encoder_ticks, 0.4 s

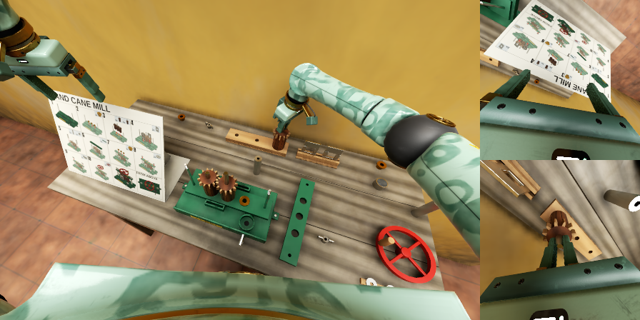R joints 76 13 -78 49 98 -88 16, 618 -119 126, 11 11 -99, -70 71 1, 13. L joints 122 69 -112 96 128 -103 58, 484 426 340, 15 1 -99, -1 100 1, 110. Torso joints 376. Base. Camera 125 5 621, 57 4 -82, 6 -100 0
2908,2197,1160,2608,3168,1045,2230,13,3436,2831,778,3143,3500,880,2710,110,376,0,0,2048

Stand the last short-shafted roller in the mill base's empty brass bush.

2957,2246,1169,2733,3223,952,2340,0,3437,2832,778,3144,3499,880,2710,110,376,0,0,2048
